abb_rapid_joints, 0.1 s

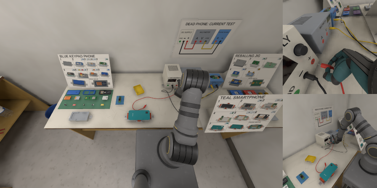R joints 10 44 -8 113 25 -18 75, 543 -167 35, 72 23 -65, -5 -92 -38, 2, tips 14 27 91, 16 45 92, 5 37 53. Torso joints 575. Base. Camera 12 158 737, 57 0 -82, 0 -100 0
MoveAbsJ [10.4,44.3,-7.8,112.6,25.4,-17.7,75.1], vmax, fine, tool0;
g_MoveTo 1.9;
Set_thumb [14.4,26.7,90.5];
Set_index [15.6,44.9,92.1];
Set_middle [5.1,37.4,52.6];
Set_torso [575.1];
Set_base [0.0,0.0,0.0];

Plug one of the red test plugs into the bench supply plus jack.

MoveAbsJ [10.5,45.4,-7.8,110.7,25.6,-17.2,75.1], vmax, fine, tool0;
g_MoveTo 0.0;
Set_thumb [17.4,41.7,81.5];
Set_index [19.6,27.9,79.1];
Set_base [-0.1,0.2,0.0];
